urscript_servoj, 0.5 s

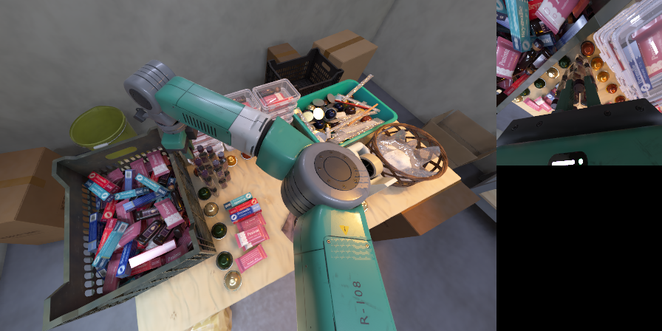R joints 32 85 -83 77 84 -96 -27, 590 55 213, 0 0 -100, 95 -31 0, 20. Torso joints 101. Base. Camera 261 -21 656, 45 -15 -88, -33 -94 0
servoj([0.5657, 1.4821, -1.4527, 1.3518, 1.4574, -1.6686, -0.4784])
rq_move(208)
set_torso([0.101])
set_base([0.000, 0.000, 0.0000])

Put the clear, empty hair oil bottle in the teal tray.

servoj([0.5448, 1.5781, -1.3656, 1.3200, 1.5268, -1.7756, -0.4826])
rq_move(219)
set_torso([0.104])
